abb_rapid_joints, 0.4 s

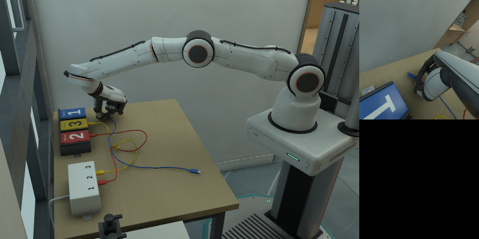R joints 42 73 40 -67 106 105, 489 -582 5, 2 -14 -99, -98 -18 0, 0, tips 25 58 155, 27 74 158, 10 65 88, -14 62 78, -31 60 71. Torso joints 526. Base. Camera 1055 572 773, -55 -66 -52, -78 62 4
MoveAbsJ [42.3,72.8,39.9,-66.5,105.5,104.6], vmax, fine, tool0;
g_MoveTo 0.0;
Set_thumb [24.9,58.1,155.5];
Set_index [27.3,74.3,157.5];
Set_middle [9.7,64.7,87.7];
Set_ring [-14.4,61.8,78.4];
Set_little [-31.5,59.7,71.3];
Set_torso [526.0];
Set_base [0.0,0.0,0.0];

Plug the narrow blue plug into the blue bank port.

MoveAbsJ [42.5,73.0,39.4,-66.5,105.8,102.7], vmax, fine, tool0;
Set_thumb [25.4,68.5,149.5];
Set_index [28.7,64.4,151.5];
Set_middle [8.7,63.7,88.6];
Set_ring [-14.4,61.8,79.4];
Set_little [-31.5,60.3,70.8];
Set_base [0.0,-0.1,0.0];
